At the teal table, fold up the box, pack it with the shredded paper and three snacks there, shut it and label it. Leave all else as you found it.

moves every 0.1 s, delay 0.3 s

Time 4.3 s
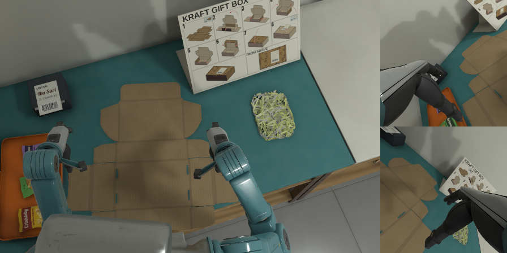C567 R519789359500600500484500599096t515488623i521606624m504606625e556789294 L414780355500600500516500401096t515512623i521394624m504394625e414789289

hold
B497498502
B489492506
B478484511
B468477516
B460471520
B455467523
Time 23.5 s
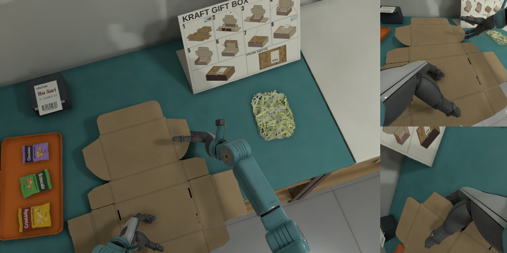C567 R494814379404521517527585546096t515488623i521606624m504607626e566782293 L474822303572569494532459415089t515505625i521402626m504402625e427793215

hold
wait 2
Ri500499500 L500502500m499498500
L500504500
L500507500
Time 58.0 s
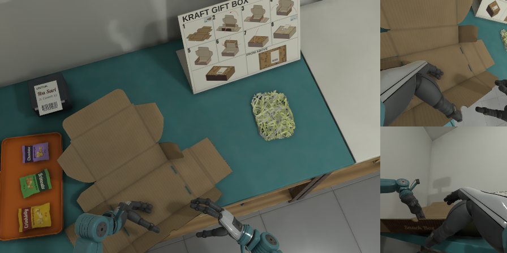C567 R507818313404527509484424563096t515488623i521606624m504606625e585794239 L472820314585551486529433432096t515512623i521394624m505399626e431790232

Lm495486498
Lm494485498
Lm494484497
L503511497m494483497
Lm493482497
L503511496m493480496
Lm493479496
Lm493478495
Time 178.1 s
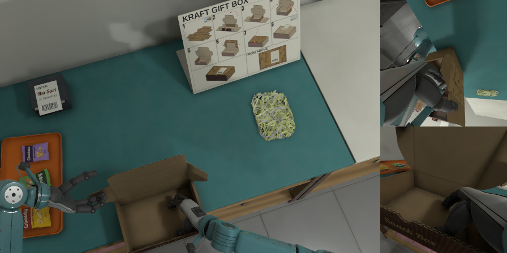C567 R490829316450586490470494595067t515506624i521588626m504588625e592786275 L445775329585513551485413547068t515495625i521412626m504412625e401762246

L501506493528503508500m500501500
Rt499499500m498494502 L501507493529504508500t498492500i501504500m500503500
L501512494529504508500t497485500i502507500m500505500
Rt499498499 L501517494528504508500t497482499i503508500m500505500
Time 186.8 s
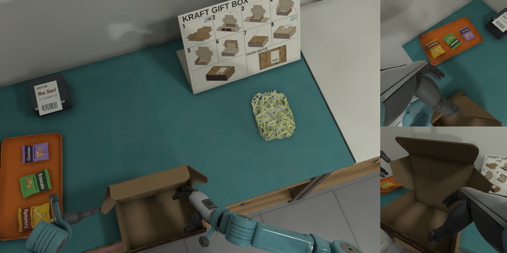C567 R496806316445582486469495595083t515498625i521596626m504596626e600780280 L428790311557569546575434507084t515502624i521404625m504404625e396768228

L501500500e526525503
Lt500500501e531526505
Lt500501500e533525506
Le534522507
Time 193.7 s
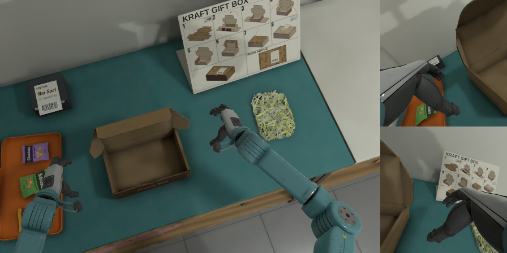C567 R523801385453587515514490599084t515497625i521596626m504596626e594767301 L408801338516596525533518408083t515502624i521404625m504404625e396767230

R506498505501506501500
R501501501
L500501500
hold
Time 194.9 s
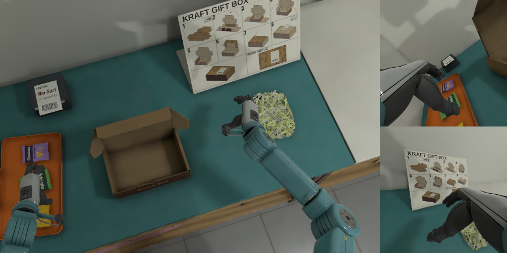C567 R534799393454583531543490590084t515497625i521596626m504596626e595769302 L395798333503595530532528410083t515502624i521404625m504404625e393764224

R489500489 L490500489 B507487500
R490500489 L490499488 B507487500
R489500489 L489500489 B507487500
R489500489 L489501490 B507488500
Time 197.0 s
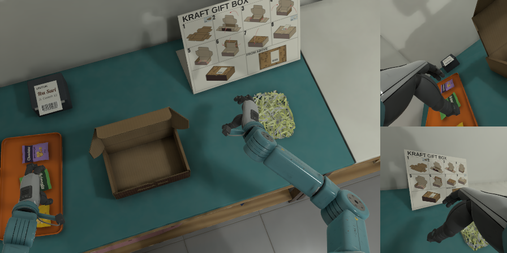C567 R533799393454583531543490590084t515497625i521596626m504596626e603774312 L395798333503595530532528409083t515502624i521404625m504404625e399757224

R500499500e501511506 L500499500e495506500
Re501513507 Le494508500
Re501514508 Le494509500
R500499500e501515509 L500499500e494509500
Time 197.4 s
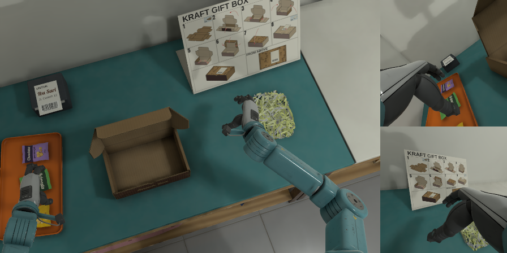C567 R533799393454583531543490590084t515497625i521596626m504596626e603778314 L395799333503595530532528409083t515502624i521404625m504404625e397759224

Re501515510 Le493509500
Re500516511 Le493509501
Re500516511 Le494509501
Re499516511 Le494509501
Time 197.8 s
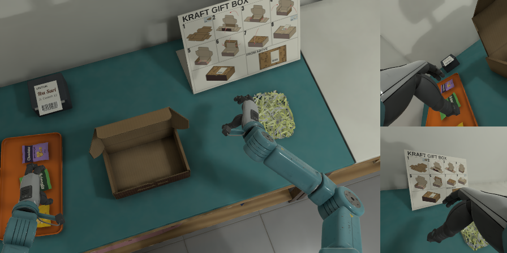C567 R533799393454583531543490590084t515497625i521596626m504596626e604785318 L395798333503595530532528409083t515502624i521404625m504404625e394763224

Re498516511 Le494509501
Re498516512 Le495509501
Re498515512 L500500500e495510502
R500500500e498514512 Le495509501
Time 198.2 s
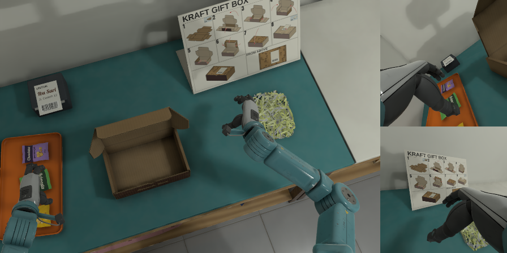C567 R533798393454583531543490590084t515497625i521596626m504596626e603792322 L395798333503595530532528410083t515502624i521404625m504404625e392767225

R500500500e498512511 Le496507501
R500501500e498510509 L500500500e497506501
Re498509507 L500501500e497505501
Le498504501
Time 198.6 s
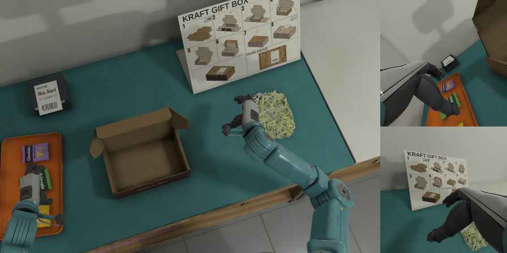C567 R533799393454583531543490590084t515497625i521596626m504596626e602798327 L395798333503595530532528409083t515502624i521404625m504404625e389771225

R500501500
L500501500
hold
hold
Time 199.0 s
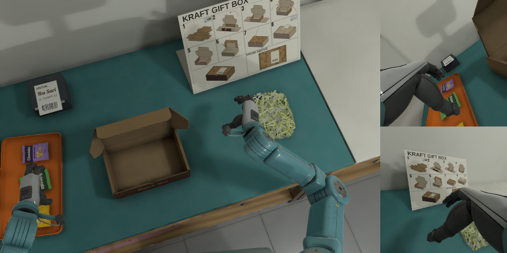C567 R533799393454583531543490590084t515497625i521596626m504596626e602801330 L395798333503595530532528409083t515502624i521404625m504404625e389773226

hold
hold
hold
R519504508499488499500t500494500i500506500m500506500
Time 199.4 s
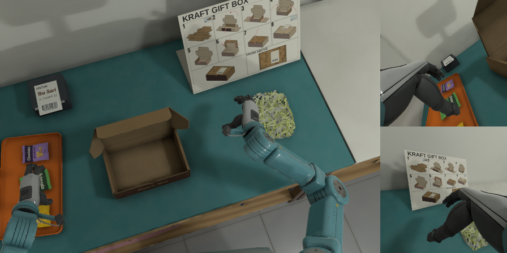C567 R533799393454583531543490590084t515497625i521596626m504596626e602801329 L395799333503595530532528409083t515502624i521404625m504404625e389773226

R539506515498476499500t500490499i500510499m500511500
R549505517497472500500
R549504517498472500500
R548506518498473499500
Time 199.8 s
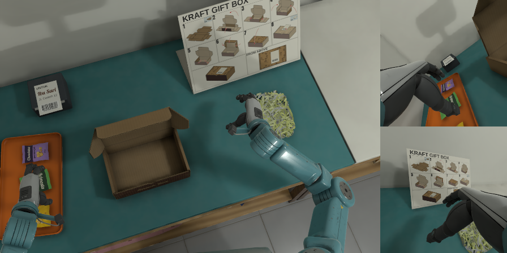C567 R541800396450584522527491596095t515492624i521602625m504601626e612798326 L395799333503595530532528409083t515502624i521404625m504404625e389773226

R549510518499475500500
R545519516500483501500
R538527512500492500500
R522525506500497499500
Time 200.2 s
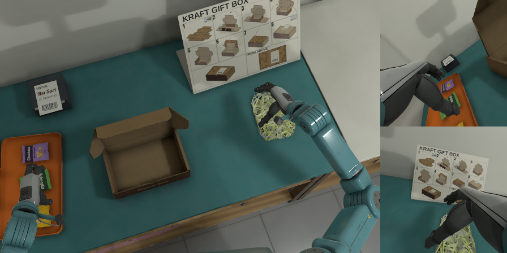C567 R562803403447585498487494599096t515488623i521606624m504606626e626789321 L395799333503595530532528409083t515502624i521404625m504404625e389773226

R508518502
R500509500
hold
hold
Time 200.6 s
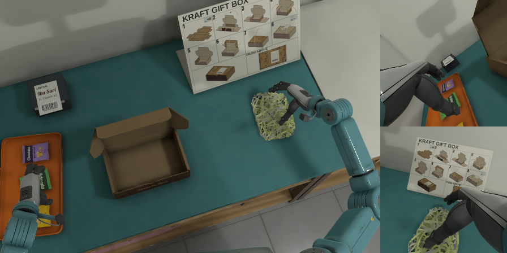C567 R572813406447585494480494598096t515488623i521606624m504606626e627790319 L395799333503595530532528409083t515502624i521404625m504404625e389773226

R500500500
hold
hold
hold
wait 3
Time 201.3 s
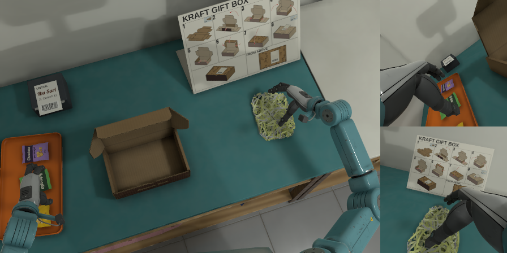C567 R572813406447585494480494598096t515488623i521606624m504606626e627790319 L395799333503595530532528409083t515502624i521404625m504404625e389773226

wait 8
R500503500
R501517500500498500500
R501531501500496500500
R501534501
R500529500
R500516500
hold
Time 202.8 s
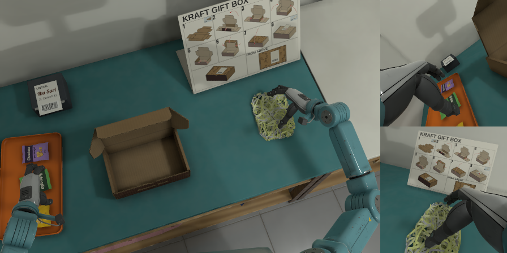C567 R572822406448585492477494597096t515488623i521606624m504606626e624794318 L395799333503595530532528409083t515502624i521404625m504404625e389773226

hold
hold
hold
Rt501503500i501496501m500492501
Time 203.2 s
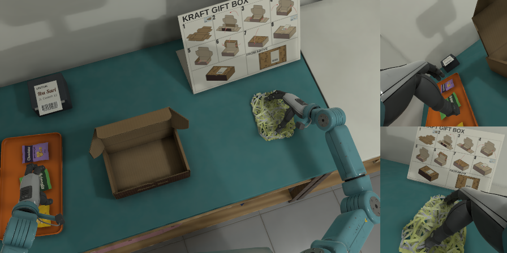C567 R572828406448585492477494597096t515488623i521606624m504606626e624796318 L395799333503595530532528409083t515502624i521404625m504404625e389773226

Rt503513503i501493502m499492501
Rt502514503i503492502m499492501
Rt501512503i503492502m499492501
Rt501512502i502492502m499492501
Rt501513501i500492501m500492500
Rt501513501i499492501m500493500
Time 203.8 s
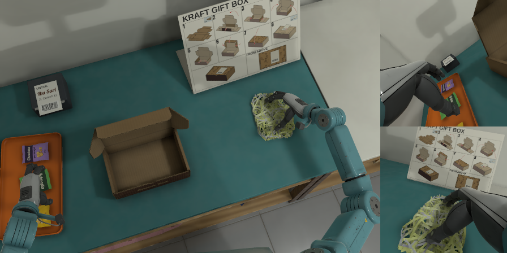C567 R572828406448585492477494597082t517500626i524597626m503597627e624796318 L395799333503595530532528409083t515502624i521404625m504404625e389773226

Rt501513501i499492501m500493500
Rt501512500i499492500m500494500
Ri499492500m500494500
Ri500492500m500495500
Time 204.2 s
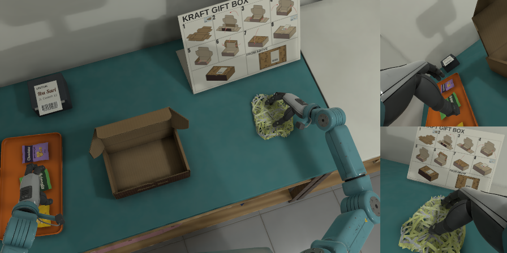C567 R572828406448585492477494597058t519515627i523588628m503588627e624796318 L395799333503595530532528409083t515502624i521404625m504404625e389773226

Rt501504500i500493500m500495501
Rt501504499i500493499m500495500
Ri499493499m500495500
Rt495509497i498486498m501492497
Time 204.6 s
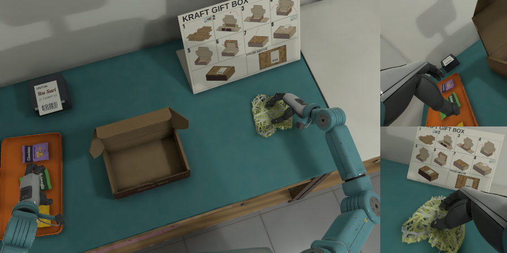C567 R572828406448585492477494597043t519523627i523579628m503583627e624796318 L395799333503595530532528409083t515502624i521404625m504404625e389773226

Rm501488498
Ri499490498m501484498
Ri500496499m500487499
Rt500505499i500496499m500501499
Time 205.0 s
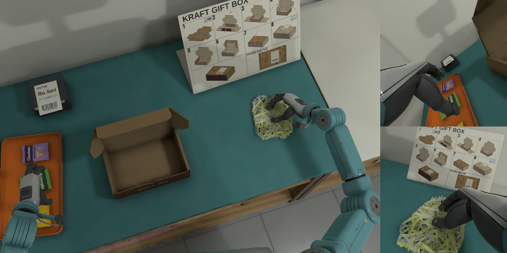C567 R572828406448585492477494597023t516531625i521564626m504573626e624796318 L395799333503595530532528409083t515502624i521404625m504404625e389773226

Rt501510497i500493498m500503499
Rt501514496i500491498m500502499
hold
R500499500t500506498
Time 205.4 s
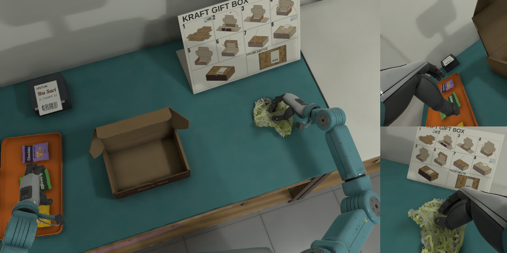C567 R572828406448585492477494597011t516537624i521558624m504567625e624796318 L395799333503595530532528409083t515502624i521404625m504404625e389773226

R500491500t500504499i499496499m500498500
R500481500
R500470500t500502500i500497499
R500462500t501500500i500498500
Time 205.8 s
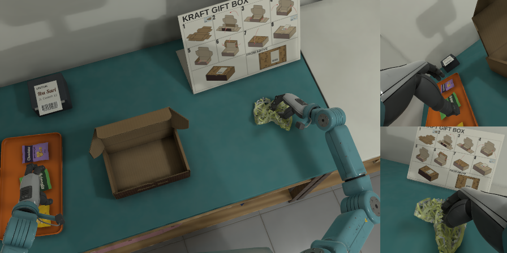C567 R572827406448585492477494597001t516544622i521554624m504566624e624795318 L395799333503595530532528409083t515502624i521404625m504404625e389773226

R501458500t501499501i500499500
R500460500t500490502i500506501m500496501
R500475500
R500491500
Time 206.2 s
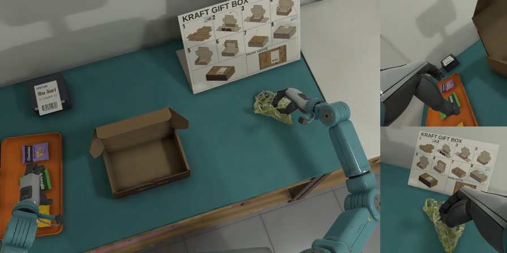C567 R573811406448585493477494597001t515543622i521554625m504564624e626790320 L395799333503595530532528409083t515502624i521404625m504404625e389773226

hold
Ri500501500
Rt499493500i500503500m500504499
Rt499489501i499503500
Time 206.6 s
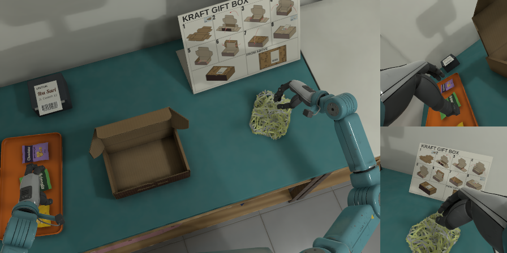C567 R573805406448585492477494597011t515534624i521560625m504560625e626787321 L395799333503595530532528409083t515502624i521404625m504404625e389773226

Rt498488502i499507502m500506502
Rt497485501i499507501m500507502
Rt497485500i500507501m500507502
Rt497485500i500507501m500507502
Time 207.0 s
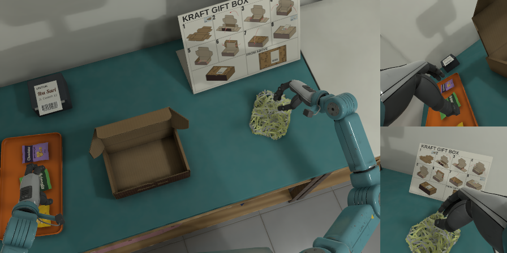C567 R573805406448585492477494597024t514525625i520563626m504564625e626787321 L395799333503595530532528409083t515502624i521404625m504404625e389773226

Rt498489500i500507501m500507502
Rt499492500i500507501m500507502
Rt499492499i500508500m500508501
Rt499492499i500508500m500507501
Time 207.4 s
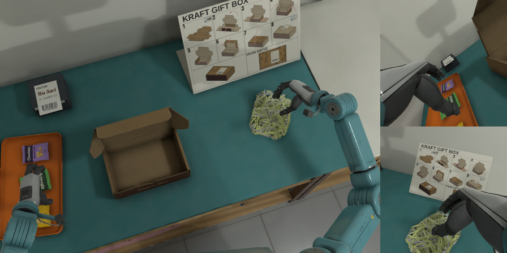C567 R573805406448585492477494597053t510506626i520574627m504574628e626787321 L395799333503595530532528409083t515502624i521404625m504404625e389773226

Rt499493499i500508500m500506500
Rt499494499i500508500m500506500
Rt499494499i500508500m500506500
R499503500500502500500t506502500i501510498m500511496
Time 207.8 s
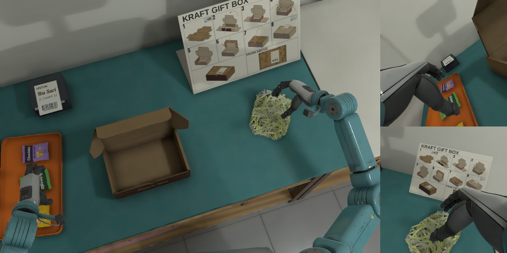C567 R573805406448585492477494597069t509498625i520582628m504582629e626787321 L395799333503595530532528409083t515502624i521404625m504404625e389773226

R498516500500511500500t506498500i501513498m500515496
R496530500500520500500t506494499i501516497m500518497
R495533499500519500500
R496529499500514500500t501494499
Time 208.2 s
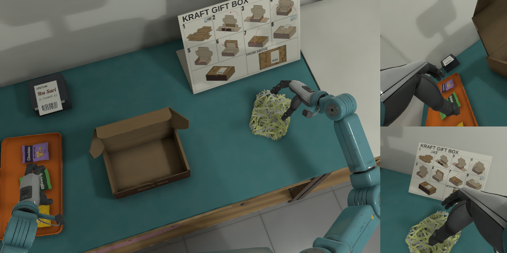C567 R572810407447585498487494599086t514495625i521597626m504596626e627788320 L395799333503595530532528409083t515502624i521404625m504404625e389773226

R498525500500507500500
R499523500
R500522500500501500500
R500520500
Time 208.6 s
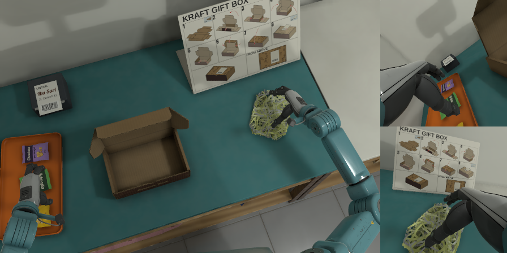C567 R571822407447585507504494600096t515487623i521606624m504606626e628794315 L395799333503595530532528409083t515502624i521404625m504404625e389773226

R500512499500500500500
R500504500
hold
R500500500
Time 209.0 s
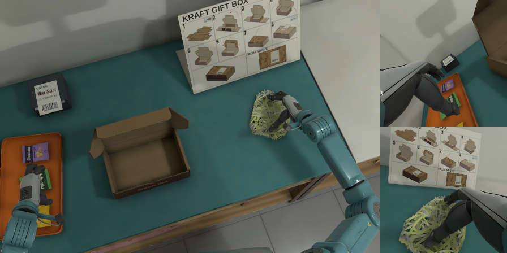C567 R570828407447585507505494600096t515488623i521606624m504606626e627797313 L395799333503595530532528409083t515502624i521404625m504404625e389773226

Ri500502499m500495500
Rt501504501i501499500m500492501
Rt502515504i501493503m499492501
Ri503493502m499492500
Rt501514502i502492502m499493500
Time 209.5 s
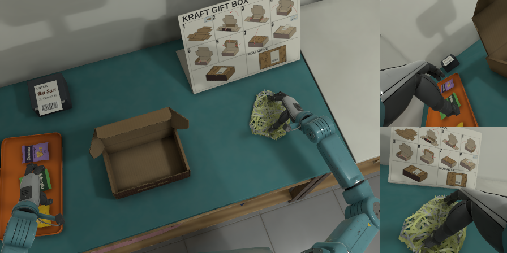C567 R571828407448585507505494600096t516488623i521604625m504602626e627797313 L395799333503595530532528409083t515502624i521404625m504404625e389773226

Rt501515502i501492502m500493501
Rt501515501i500492501m500495501
Rt502513501i500492501m500495501
Rt502511500i499492501m500494500
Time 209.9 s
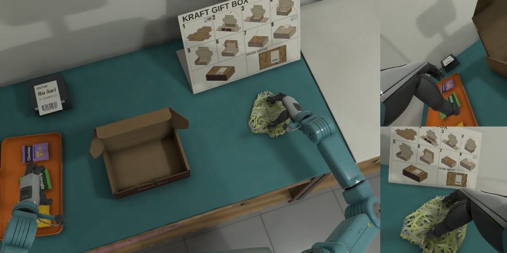C567 R571828407448585507505494600073t518506627i524595627m503593626e627797313 L395799333503595530532528409083t515502624i521404625m504404625e389773226

Rt501508500i499492501m500494501
Ri499492500m500494500
Rt500504499i500492500m500495500
Ri500492500m500494500
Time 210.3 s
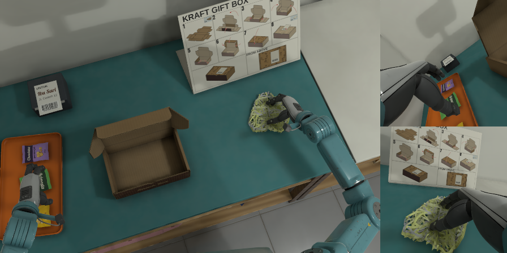C567 R571828407448585507505494600051t520520628i523585629m503587627e627797313 L395799333503595530532528409083t515502624i521404625m504404625e389773226

Ri499492499m500495500
Rt500504499i499492499m500495500
Rt501505499i499492499m500495500
Rt501506499i500493499m500495500
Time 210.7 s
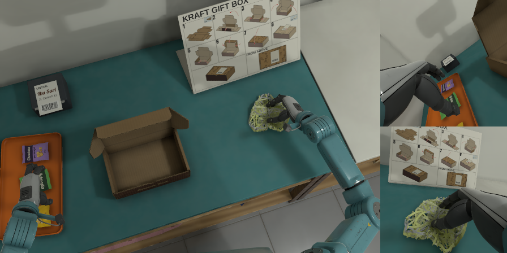C567 R571828407448585508505494600038t520524627i522573628m503581628e627797313 L395799333503595530532528409083t515502624i521404625m504404625e389773226

Rt501505499i500493499m500495500
Rt501505499i499493498m500495500
Ri499493498m500495500
Rt500503499m500495499
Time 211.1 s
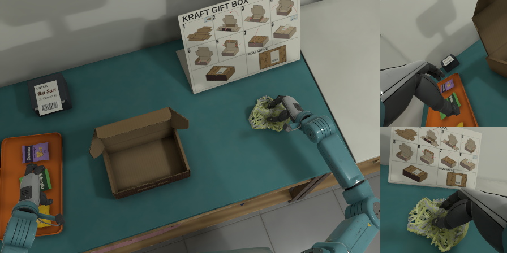C567 R571828407448585508505494600027t521529626i522565627m504577628e627797313 L395799333503595530532528409083t515502624i521404625m504404625e389773226

Rm500494499
Rm500495500
Rm500495500
Rm500495499
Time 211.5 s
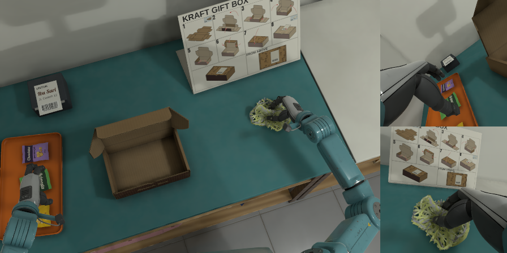C567 R571828407448585508505494600017t521533625i521559625m504571627e627797313 L395799333503595530532528409083t515502624i521404625m504404625e389773226

Rm500494499
Rt494500500i500502500m500494498
Rm500494499
Rm500495499
